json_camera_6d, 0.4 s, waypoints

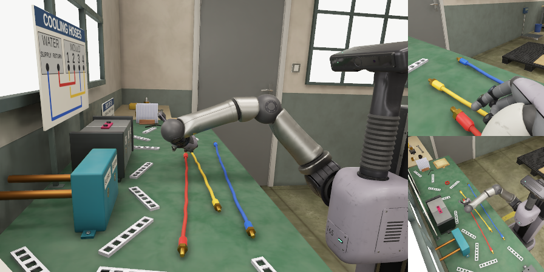R -81 43 1012, -40 45 80, 87 -10 49, 28, tips 12 11 105, 12 67 106, 5 36 62, -9 34 55. Base. Camera 1184, 4 -97 -23
{"arm": {"position": [-0.081, 0.043, 1.012], "rotation": [-0.302, -0.885, 0.354, 0.867, -0.101, 0.488], "gripper": 0.028, "thumb": [0.012, 0.011, 0.105], "index": [0.012, 0.067, 0.106], "middle": [0.005, 0.036, 0.062], "ring": [-0.009, 0.034, 0.055]}, "base": [0.000, 0.000, 0.000]}

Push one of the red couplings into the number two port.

{"arm": {"position": [-0.076, 0.048, 1.020], "rotation": [-0.302, -0.877, 0.373, 0.871, -0.095, 0.481], "gripper": 0.022, "thumb": [0.012, 0.017, 0.105], "index": [0.012, 0.062, 0.106], "middle": [0.005, 0.036, 0.062], "ring": [-0.009, 0.034, 0.055]}, "base": [0.000, 0.000, 0.000]}
